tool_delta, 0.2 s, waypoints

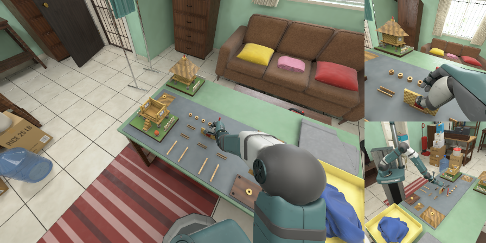R 154 711 442, -39 86 33, 56 -6 83, 23, tips 15 28 124, 21 66 125, 4 66 126. Base. Head 72 54. Camera 800, -1 82 58, 100 1 0

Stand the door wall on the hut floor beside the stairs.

R485500522500500500499t500500500i500500500m500500500 B500500500
